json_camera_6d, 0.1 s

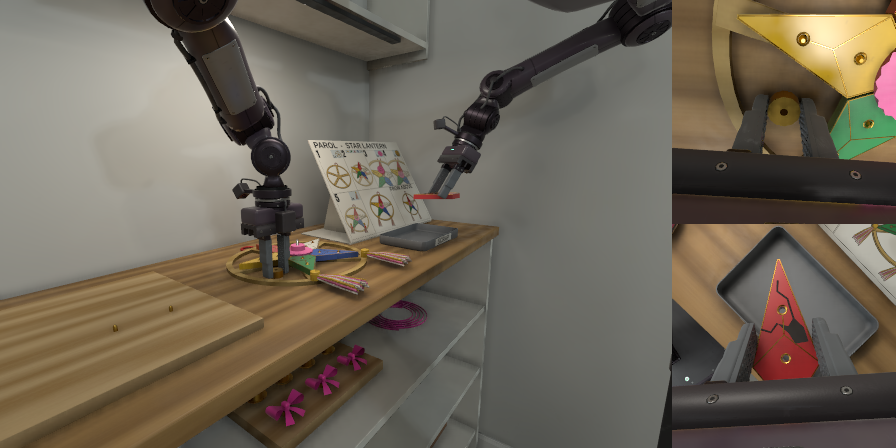R 261 -81 886, -48 87 10, -15 -19 97, 47. L -114 85 660, 1 98 19, 66 -15 74, 27. Base. Camera 1085, -1 -98 -19
{"right": {"position": [0.261, -0.081, 0.886], "rotation": [-0.864, -0.452, -0.220, -0.147, -0.191, 0.970], "gripper": 0.047}, "left": {"position": [-0.114, 0.085, 0.660], "rotation": [-0.754, -0.119, 0.646, 0.657, -0.151, 0.738], "gripper": 0.027}, "base": [0.000, 0.000, 0.000]}

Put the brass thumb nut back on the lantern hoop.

{"right": {"position": [0.261, -0.081, 0.886], "rotation": [-0.864, -0.452, -0.220, -0.147, -0.191, 0.970], "gripper": 0.038}, "left": {"position": [-0.114, 0.068, 0.656], "rotation": [-0.754, -0.119, 0.646, 0.657, -0.151, 0.738], "gripper": 0.000}, "base": [0.000, 0.000, 0.000]}
